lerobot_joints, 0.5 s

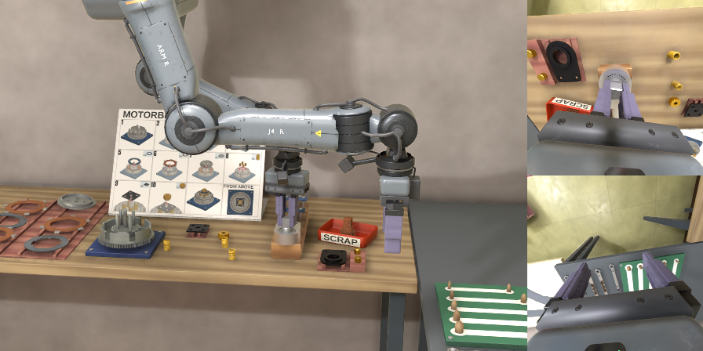R joints 12 0 0 84 0 -96 0, 505 -243 217, 0 0 -100, 0 100 0, 94. L joints -19 8 -17 97 -6 -76 102, 281 166 92, 0 0 -100, -97 23 0, 18. Torso joints 752. Base. Camera 425 -1711 775, -10 95 -29, 99 11 0
{"right_j1.pos": 12.3, "right_j2.pos": -0.1, "right_j3.pos": -0.4, "right_j4.pos": 83.5, "right_j5.pos": 0.3, "right_j6.pos": -95.8, "right_j7.pos": 0.2, "right_grip.pos": 100, "left_j1.pos": -19.1, "left_j2.pos": 7.9, "left_j3.pos": -17.4, "left_j4.pos": 96.9, "left_j5.pos": -6.3, "left_j6.pos": -76.1, "left_j7.pos": 101.6, "left_grip.pos": 20, "t1.pos": 752.1, "forward.pos": 0.0, "left.pos": 0.0, "turn_left.pos": 0.0}

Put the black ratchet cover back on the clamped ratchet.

{"right_j1.pos": 12.3, "right_j2.pos": 0.0, "right_j3.pos": -0.4, "right_j4.pos": 83.5, "right_j5.pos": 0.3, "right_j6.pos": -95.8, "right_j7.pos": 0.2, "right_grip.pos": 100, "left_j1.pos": -19.1, "left_j2.pos": 7.8, "left_j3.pos": -17.4, "left_j4.pos": 96.9, "left_j5.pos": -6.3, "left_j6.pos": -76.1, "left_j7.pos": 101.6, "left_grip.pos": 34, "t1.pos": 752.2, "forward.pos": -0.2, "left.pos": 0.1, "turn_left.pos": 0.0}
